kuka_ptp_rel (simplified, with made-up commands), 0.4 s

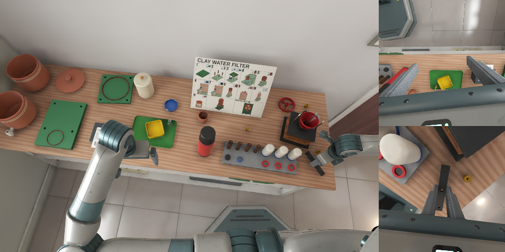R joints 79 51 -103 133 70 -80 59, 421 -226 732, -1 -1 -100, 43 -90 0, 20. L joints -33 84 60 119 99 -115 27, 363 563 994, 0 0 -100, 0 100 0, 128. Torso joints 612. Base. Camera 140 375 1827, 40 0 -92, -1 -100 0

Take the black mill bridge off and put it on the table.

R: PTP_REL {A1 -1.11, A2 -0.42, A3 -0.98, A4 -1.00, A5 -1.66, A6 1.07, A7 -0.04}
R: GRIP(0.2)
